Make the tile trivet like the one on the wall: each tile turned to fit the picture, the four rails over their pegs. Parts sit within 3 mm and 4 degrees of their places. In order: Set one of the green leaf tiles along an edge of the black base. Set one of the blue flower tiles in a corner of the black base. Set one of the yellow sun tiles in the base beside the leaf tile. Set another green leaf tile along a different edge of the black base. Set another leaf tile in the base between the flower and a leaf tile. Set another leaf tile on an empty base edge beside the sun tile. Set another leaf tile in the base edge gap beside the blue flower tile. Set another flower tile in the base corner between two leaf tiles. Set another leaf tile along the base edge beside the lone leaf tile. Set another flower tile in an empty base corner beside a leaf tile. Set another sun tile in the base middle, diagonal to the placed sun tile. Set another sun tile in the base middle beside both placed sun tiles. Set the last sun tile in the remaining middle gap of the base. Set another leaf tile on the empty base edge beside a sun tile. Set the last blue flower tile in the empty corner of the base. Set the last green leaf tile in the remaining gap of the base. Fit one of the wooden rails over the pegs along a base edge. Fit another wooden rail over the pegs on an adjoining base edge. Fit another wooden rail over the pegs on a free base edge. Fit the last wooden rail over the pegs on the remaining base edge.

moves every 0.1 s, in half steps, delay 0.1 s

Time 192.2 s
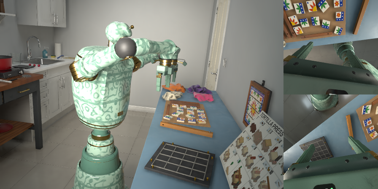C515 R533572554500600501550499587110e483517501 L553582633499600501450500413110e536538702

hold
B500500503
B501502510
B502504519
R500500503 L500500503 B502505529
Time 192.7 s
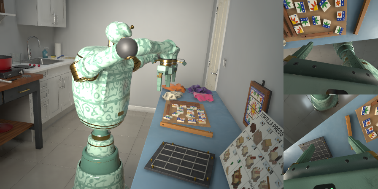C515 R535572557500600501547499588110e486517502 L553581637499600501453500412110e533538706

B502507539
R499498501 B503509547
B504510555
L501500501 B504511562
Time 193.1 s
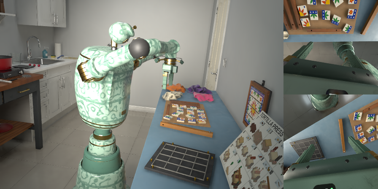C515 R543572573500600501534499594110e502517512 L549582655499600501466500406110e520538720

B505512567
B505513571
B505514576
B505514578
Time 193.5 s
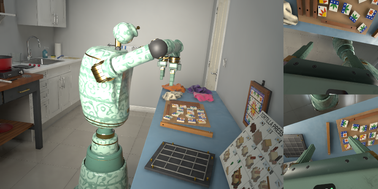C515 R550572596499600501516499599110e519517526 L541582678499600500484500401110e504538734

B505515581
B505515580
B505514577
B505514576
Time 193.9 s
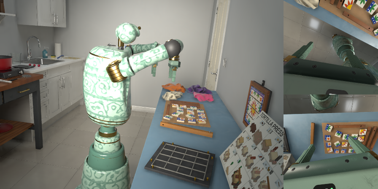C515 R553572627499600500492500600110e539517552 L524582704499600500508500400110e474538750

B505513572
B504512568
B504511562
B504510555
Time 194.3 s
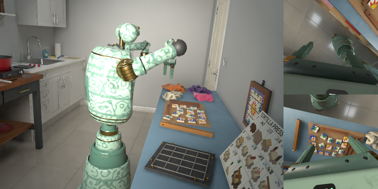C515 R549572655499600500470500595110e552517579 L504582724499600500530500405110e445539757

B503509547
B503507538
B502505529
B501504520
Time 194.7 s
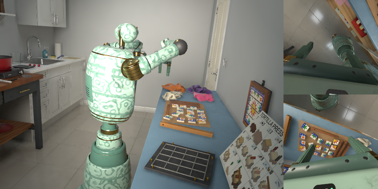C515 R542572672499600500457500590110e558517601 L488582734499600500543500410110e422539759

B501502510
hold
hold
hold
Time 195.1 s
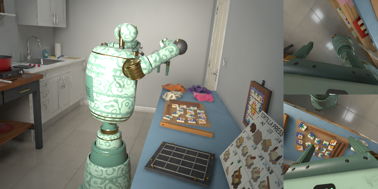C515 R542572674499600500455500589110e558517603 L486582735499600500545500411110e419538759

hold
hold
hold
hold
R499500499 L499500499
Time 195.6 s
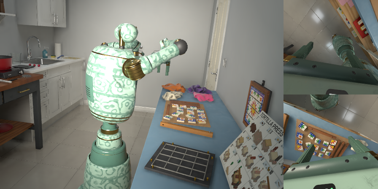C515 R542572674499600500455499589110e558517603 L487582735499600500545500411110e420538759

R500510500e501508501 L500510500e504520504
R501528501e504522502 L501526501e510546507
R503542500e508536503 L501542501499500501500e511564509
R503552500499500501500e514544503 L501552501e510572507
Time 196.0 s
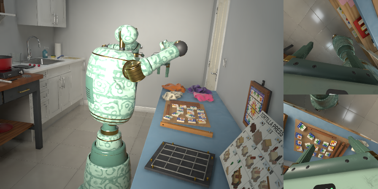C515 R542577674499600500455499589110e558520603 L487586735499600500545500411110e420543760

R500550500e513542505 L501550499e507562507
R497546500e513542505 L499546499e505556506
R499538499e513540502 L499540499e505554506
R499538499e513538502 L499540499e505554506
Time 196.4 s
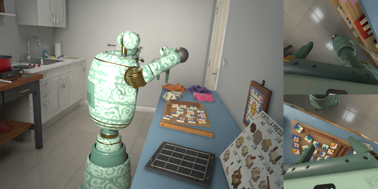C515 R542589675499600500455500589110e562531604 L487598735499600499545500410110e422560762

R499538499e513538502 L499540499e505556506
R499528499e510534502 L497530500e508552506
R496512498501500499500 L496512498501500499500e505532506
R496500498 Le501512504
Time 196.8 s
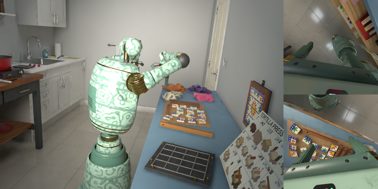C515 R542595674499600500455500589110e564538605 L487604735499600500545500410110e424571763

hold
hold
hold
R509508495500506500460
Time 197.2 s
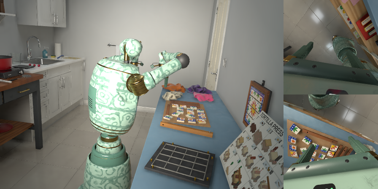C515 R542595674499600500455499589110e564538605 L486604735499600500545500411110e423571763

R516514488500512500460
R529524478500520500460
R542534472500524500485
R553544466500526500500
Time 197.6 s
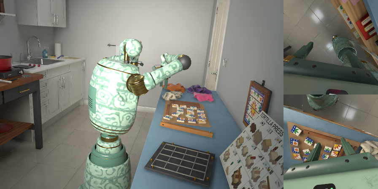C515 R547599671500600501466499594059e566540602 L486604735499600500545500411110e423571763

R561550462499528501500
R563552459500528500500
R562552461499526499500
R561550459499526499500
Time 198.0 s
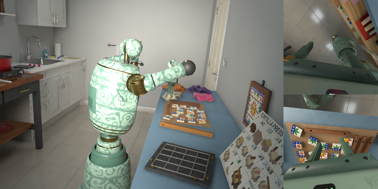C515 R562611662499600500488500599059e573548590 L487604735499600500545500411110e423571763

R562550461499528499500
R556546463500528500500
R548538469500526500500
R536530474499526499500
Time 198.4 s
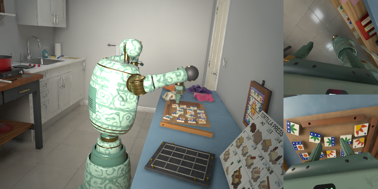C515 R573621655499600500507500600059e575554584 L487604735499600500545500411110e423571763

R529524481499524499500
R519516488501518499500
R512508492501510499500
R504504496500504500500
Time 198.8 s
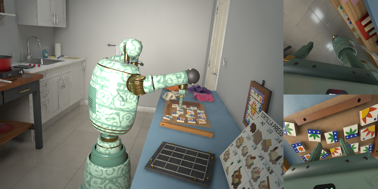C515 R579625651499600500522500597059e576557580 L487604735499600500545500411110e423571763

hold
hold
hold
hold
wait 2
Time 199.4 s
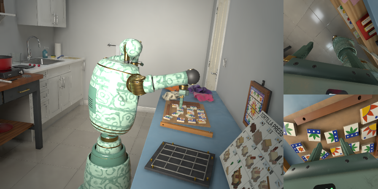C515 R579626651499600500523500597059e576558580 L487604735499600500545500411110e424571763

R497498500
hold
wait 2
R500510503
R500524503
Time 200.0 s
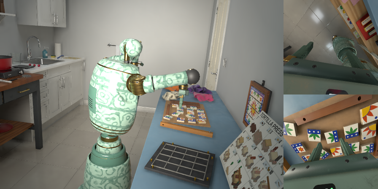C515 R579626651499600500523500597059e576557580 L487604735499600500545500411110e424571763

R500536503
R500542503501498499500
R499538501
R500528500
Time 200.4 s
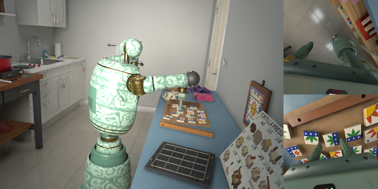C515 R579633652500600500523500597059e577562581 L487604735499600500545500411110e424571763

R500518500
R500510500
hold
R499500499
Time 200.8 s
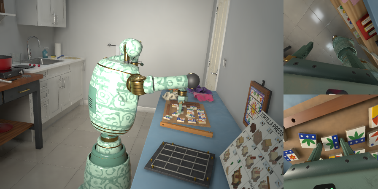C515 R579638652500600500523500597059e578564582 L487604735499600500545500411110e424571763

R499500499500500500484
hold
hold
hold
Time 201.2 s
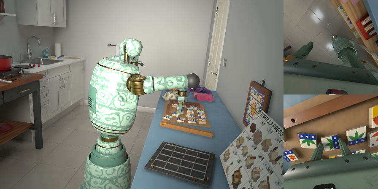C515 R579638652500600500523500597049e578564582 L487604735499600500545500411110e423571763

hold
R500498500500500500490
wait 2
R499486499
R497474497500502500500
R498466489500506500500
R498462472500512500500
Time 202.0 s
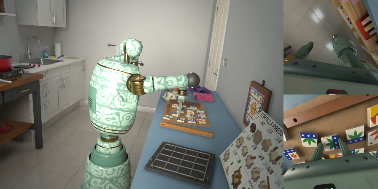C515 R579635652500600500523500597049e577563581 L487604735499600500545500411110e424571763

R496464449500520500500
R494470429500524500500
R494478409500526500500
R493484397499528501500
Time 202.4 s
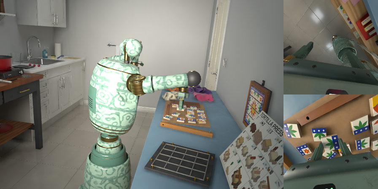C515 R579627639500600501538499592049e575559564 L487604735499600500545500411110e423571763

R492490392499528501500
R492496392499526501500
R490498391497526500500
R490498391497528500500
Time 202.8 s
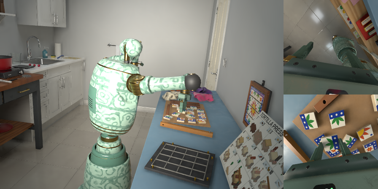C515 R578626619500600501554499584049e569560547 L487604735499600500545500411110e423571763

R492498392499528501500
R493500391499528501500
R493500391497528500500
R493500391497528500500
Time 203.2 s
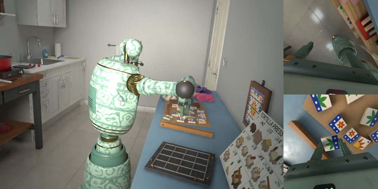C515 R576625595500600501571499571049e556566525 L487604735499600500545500411110e423571763

R492498392497526500500
R490500391497526500500
R493500391499528501500
R493500391499528501500
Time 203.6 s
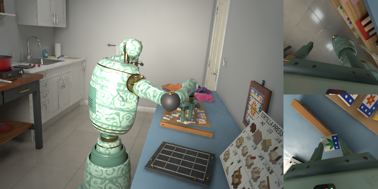C515 R575625571500600501584499555049e536579510 L487604735499600500545500411110e423571763

R493498388497528500500e419540478 L500500500
R493498391497528500500e423532482
R493500388497528500500e428508485
R493500388496526501500e434488485
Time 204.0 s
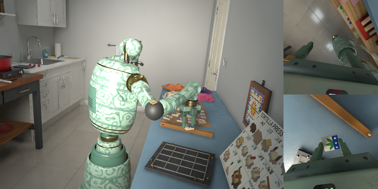C515 R573625548500600501593499536049e517588504 L487604735499600500545500411110e423570763

R493498388497526500500e444484490
R493498391497528500500
R493498391497528500500
R493498388499528501500
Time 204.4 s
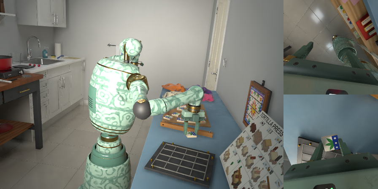C515 R572625521500600500599500513049e502585502 L486604735499600500545500411110e423570762

R493498388499526501500
R493498388497526500500
R493498388497528500500
R493498391497528500500
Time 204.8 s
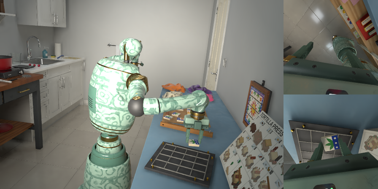C515 R571625500500600501600500495049e499583501 L487604735499600500545500411110e423570762

R494498401497528500500e508494500
R495498414497526500500e517500500
R498498431499526499500
R497498445499526499500
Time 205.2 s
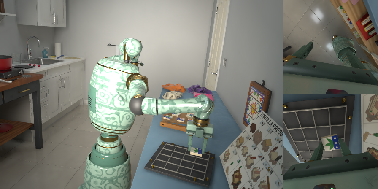C515 R570625477500600500596500472049e502581501 L487604735499600500545500411110e423570762

R497498465497518500500
R498498477497510500500
hold
R500500497500502500500
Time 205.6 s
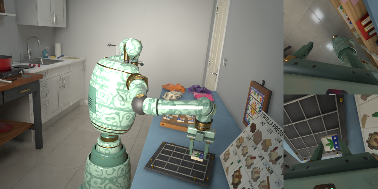C515 R569625470500600500592500461049e504580501 L487604735499600500545500411110e423570763

hold
hold
R500498500
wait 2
R510510499
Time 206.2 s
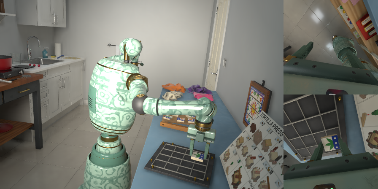C515 R569625470500600500592500461049e504580501 L487604735499600500545500411110e423570763

R517524498501498499500
R517536500
R513540499501498499500
R506536500
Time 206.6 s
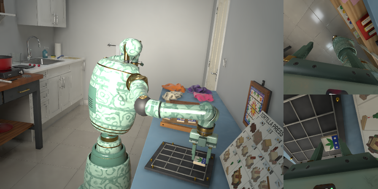C515 R573632470501600501592500462049e507583502 L487604735499600500545500411110e423570763

R501528501
R500518500
R500508500
hold
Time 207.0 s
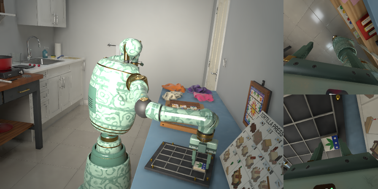C515 R573636470501600501592499462049e507584502 L487604735499600500545500411110e423570763

hold
R500500500500500500510
R500500500500500500507
hold
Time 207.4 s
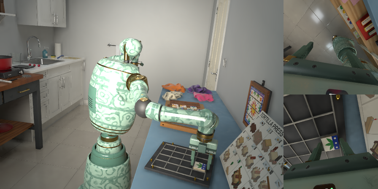C515 R573637470501600501592499462056e507584502 L487604735499600500545500411110e423570763

hold
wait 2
R499486499
R499474501500500500510
R501470513
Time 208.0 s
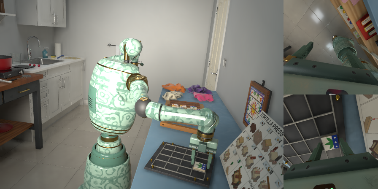C515 R573635470501600501592499462056e507584502 L487604735499600500545500411110e423570763

R506472527500498500500
R513476548
R518480568501498501500e500504500
R523484586e501510501
